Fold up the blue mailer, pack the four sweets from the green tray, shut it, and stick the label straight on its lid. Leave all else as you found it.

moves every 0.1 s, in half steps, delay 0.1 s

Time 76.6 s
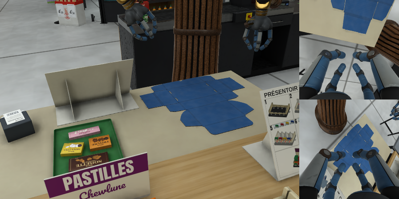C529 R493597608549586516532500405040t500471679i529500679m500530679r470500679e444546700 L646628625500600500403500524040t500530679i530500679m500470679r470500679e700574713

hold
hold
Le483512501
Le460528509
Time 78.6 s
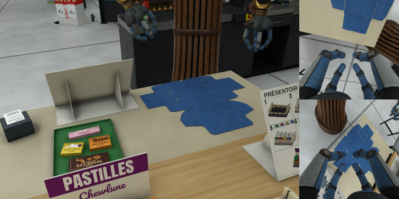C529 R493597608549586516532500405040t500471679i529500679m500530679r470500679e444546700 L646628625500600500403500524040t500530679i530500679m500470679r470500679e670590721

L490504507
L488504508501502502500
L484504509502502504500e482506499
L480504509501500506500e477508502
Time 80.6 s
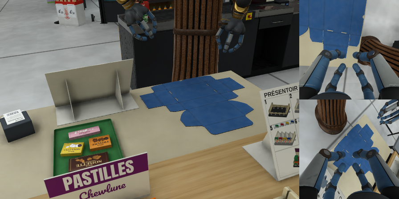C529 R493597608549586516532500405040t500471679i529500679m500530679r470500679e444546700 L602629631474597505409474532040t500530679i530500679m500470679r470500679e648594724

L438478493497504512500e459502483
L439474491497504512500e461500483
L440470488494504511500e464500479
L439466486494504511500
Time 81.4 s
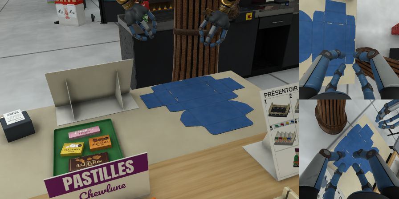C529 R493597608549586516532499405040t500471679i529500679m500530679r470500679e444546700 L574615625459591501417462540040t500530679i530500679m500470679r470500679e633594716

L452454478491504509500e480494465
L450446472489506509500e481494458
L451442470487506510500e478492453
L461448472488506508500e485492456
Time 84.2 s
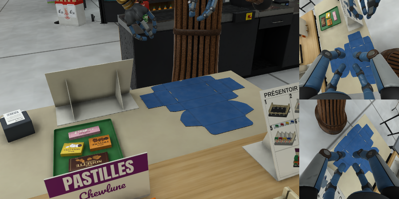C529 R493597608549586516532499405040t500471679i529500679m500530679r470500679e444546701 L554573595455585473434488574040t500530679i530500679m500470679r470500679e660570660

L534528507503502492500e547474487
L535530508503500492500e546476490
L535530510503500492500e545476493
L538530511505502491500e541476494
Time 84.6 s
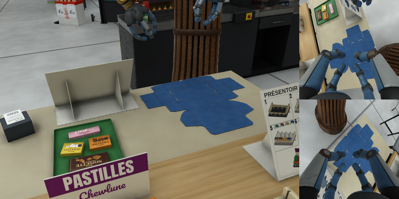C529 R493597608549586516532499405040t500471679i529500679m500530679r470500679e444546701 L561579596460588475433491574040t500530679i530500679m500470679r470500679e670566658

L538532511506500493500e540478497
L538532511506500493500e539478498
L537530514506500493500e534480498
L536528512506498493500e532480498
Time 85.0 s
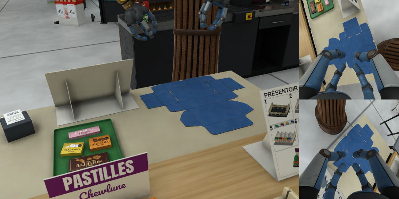C529 R493597608549586516532499405040t500471679i529500679m500530679r470500679e444546701 L570588598465591478433492574040t500530679i530500679m500470679r470500679e680561659

L534528513506498493500e529482500
L533526514504498494500e527482501
L530524513504498494500e525486502
L530520513505500496500e520486500
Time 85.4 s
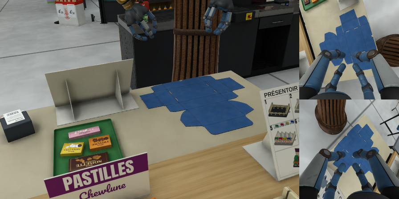C529 R493597608549586516532500405040t500471679i529500679m500530679r470500679e444546701 L577594601469593480432493573040t500530679i530500679m500470679r470500679e688558660

L527518512505500496500e518488501
L523516512505498496500e513490500
L518514510e510490498
L515510509503500497500e508492498
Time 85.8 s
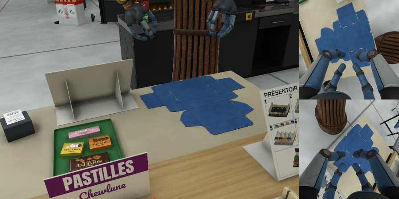C529 R493597608549586516532500405040t500471679i529500679m500530679r470500679e444546700 L583599603473595483431493572040t500530679i530500679m500470679r470500679e692556662

L512508508e505494498
L509506505e503496497
Le500498496
hold
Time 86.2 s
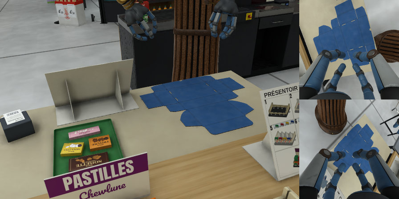C529 R493597608549586516532500405040t500471679i529500679m500530679r470500679e444546700 L585601604474595484431493572040t500530679i530500679m500470679r470500679e695554662

L502498504
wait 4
R501502502 L501502502
R501510502e503508492 L501510502e494510496
R502522504e503522492 L501522502e495524494
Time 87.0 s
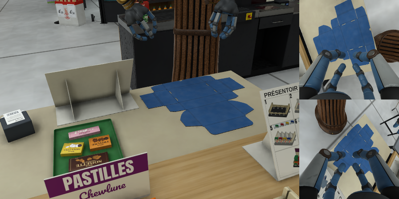C529 R493597608549586516532500405040t500471679i529500679m500530679r470500679e444546700 L586601604474595484431493572040t500530679i530500679m500470679r470500679e695554662

R502532504e501534493 L499534503e495534494
R501540502e504538494 L501542502e496540495
R501550502e506542493 L501550502e496546500
R501550502e504542494 L501548502e496546500
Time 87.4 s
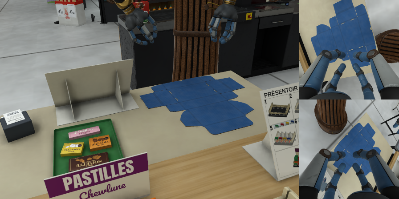C529 R493604608549586516532500405040t500471679i529500679m500530679r470500679e444553700 L585608604474595484431493572040t500530679i530500679m500470679r470500679e695562662

R499544503e504540494 L502544504e495544498
R499540503e504538494 L502542504e497540497
R502536504e502536495 L502538504e496538495
R502536504e501536493 L501536502e495538494
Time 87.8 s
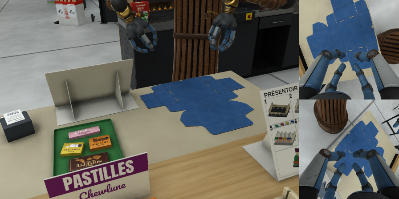C529 R493615608549586516532500405040t500471679i529500679m500530679r470500679e445563701 L585619604474595484431493572040t500530679i530500679m500470679r470500679e695572663

R501538502e503538492 L501538502e495540494
R501540502e504540494 L501540502e496540495
R501538502e504538494 L501540502e496540495
R499538503e502538495 L501538502e496540495
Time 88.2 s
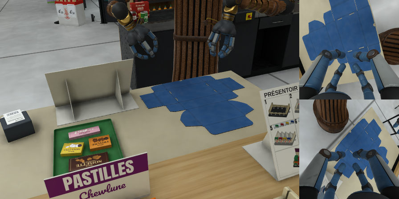C529 R493623608549586516532500405040t500471679i529500679m500530679r470500679e445572700 L585627604474595484431493572040t500530679i530500679m500470679r470500679e695581663

R499538503e502538495 L501538502e496540495
R501538502e502538495 L499538503e496540495
R501540502e503538492 L499540503e496540495
R502538504e502538495 L501540502e496540495
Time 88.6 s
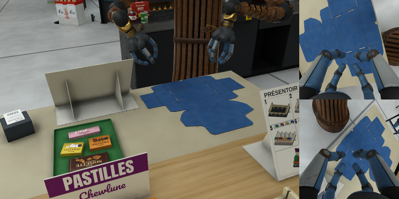C529 R493633608549586516532499405040t500471679i529500679m500530679r470500679e445581700 L585637604474595484431493572040t500530679i530500679m500470679r470500679e695590663

R502534504e502536495 L501536502e498538495
R501528502e499534494 L502526504e498534492
R501516502e500522491 L502516504e498524490
hold
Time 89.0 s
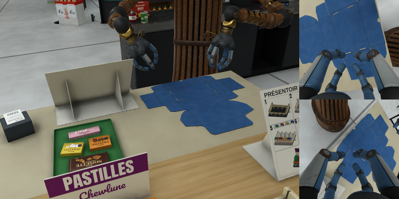C529 R493641608549586516532499405040t500471679i529500679m500530679r470500679e445590700 L585645604474595484431493572040t500530679i530500679m500470679r470500679e695598662

R501500502
hold
hold
hold
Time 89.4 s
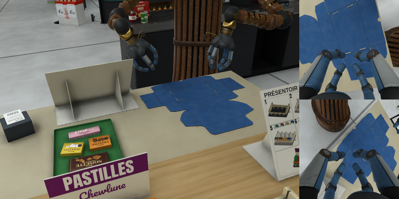C529 R493642608549586516532500405040t500471679i529500679m500530679r470500679e444591700 L585646604474595484431493572040t500530679i530500679m500470679r470500679e695599662

R502518504 L509514538495512504500
R502536504 L514530575491524509500e544522572
R505540506 L518534588488528512500e555516587
R502538505 L518532587488528512500e558504583
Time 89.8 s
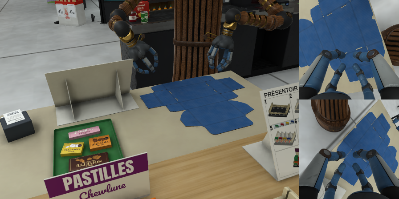C529 R493645608549585517532500405040t500471679i529500679m500530679r470500679e445593701 L586648609471594484435493576040t500530679i530500679m500470679r470500679e700602670

R502540504 L518534587490528511500e556496580
R503542503 L517534585490528511500e556486575
R503542503501502502500 L517534585490528511500
R502538504 L517532580492526510500
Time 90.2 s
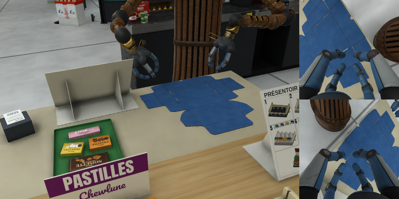C529 R494654609549585517533500405040t500471679i529500679m500530679r470500679e448596701 L590656629459590482454497589040t500530679i530500679m500470679r470500679e713601690

R502522504 L512520550494516507500
L504506518
L499500503502502499500
R498500501
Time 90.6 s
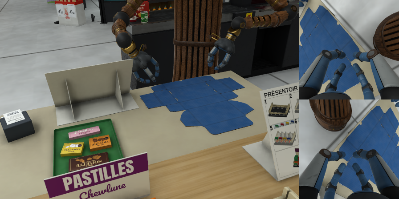C529 R494661610549586517532500405040t500471679i529500679m500530679r470500679e449597702 L592661642451585483467500595040t500530679i530500679m500470679r470500679e720598700

hold
hold
R502496504
R500496504
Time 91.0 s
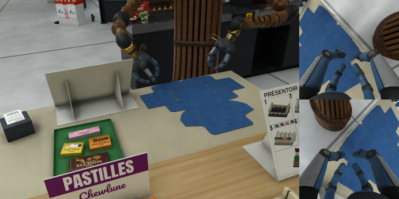C529 R494661609549586517532500405040t500471679i529500679m500530679r470500679e449597702 L592661642451586484468500595040t500530679i530500679m500470679r470500679e720598699

hold
hold
L501500502
hold
R502514504 L498516501
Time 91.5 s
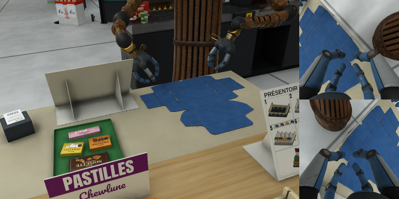C529 R494661610549586516532500405040t500471679i529500679m500530679r470500679e449598702 L592661642451586484468500595040t500530679i530500679m500470679r470500679e720598699

R504544505 L496546500
R504558505 L494556501
R504548505e512510497 L496546500
R504532505e505504498 L496534502
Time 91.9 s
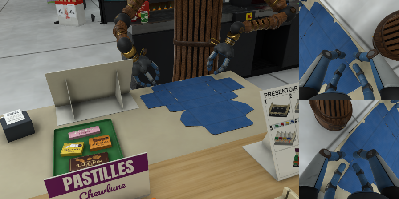C529 R495667610549586517532500405040t500471679i529500679m500530679r470500679e452600702 L591668642451586484468500595040t500530679i530500679m500470679r470500679e718600700

R503522503 L497522503
R502512504 L499512503
L499506503
R501502502
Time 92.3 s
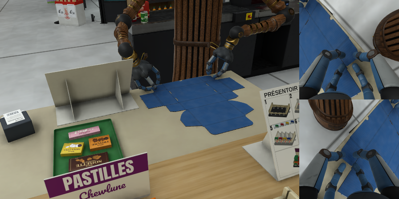C529 R495674610549586517532500405040t500471679i529500679m500530679r472500678e453601702 L591675641451586484468500595040t500530679i530500679m500470679r472500678e717602700

Rr498499501 Lr496500502
Rr497499501
R503500503 L496500500r494500503
R509500505r496500502 L490500498
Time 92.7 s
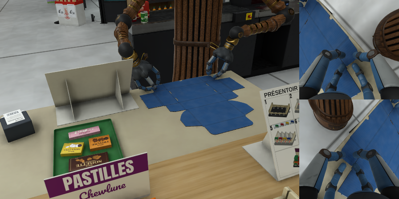C529 R496675610549586516532500405040t500471679i529500679m500530679r472500678e453601702 L591675641452586484468500595040t500530679i530500679m500470679r474500677e717602700

R514500507r496500502 L485500496r493500503
R515500509r495500502 L483500497
R515500509r495500502 L483500497r493499503
R517500508 L483502497r493499503
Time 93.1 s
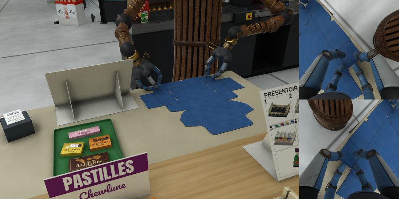C529 R498674611548586516532500405040t500471679i529500679m500530679r470500678e453602703 L588674641452586484468500595040t500530679i530500679m500470679r471500678e715603699

R517498508 L483500497
R514496507 L486496498
R511492504r503499500 L488492499r499499502
R509488505r506499500 L491488500r502499501
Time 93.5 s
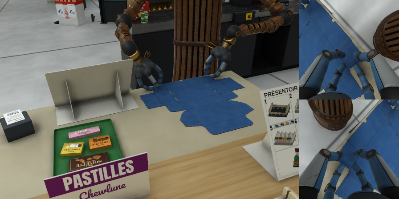C529 R499673612548587516531500405040t500471679i529500679m500530679r463500681e453603704 L587673640453587484468500595040t500530679i530500679m500470679r464500680e713604697

R509482505499500498500r508499498 L491482500499500503500r505499500
R512474508499500503500r511500497 L488476499501500497500r508499498
R517470508498500505500r513500496 L484470499502500495500r512499497
R519470509497500508500r515500495 L481468498501500493500r515500495
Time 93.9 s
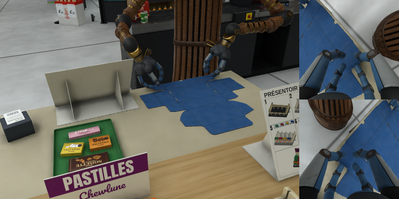C529 R500668612546588515531500405040t500470679i529500679m500530679r461500682e452602705 L585669640455588485468499595040t500530679i530500679m500470679r458499683e712605695

R526470510499500507500r516500494e495492498 L476468496501500493500r518500494
R532472512498498505500r518500493e496492495 L468468493502500495500r520500492
R537474514499498503500r519500493 L463470491501500497500r523500491
R542476516500498500500r519501493 L458472490500500500500r525500490
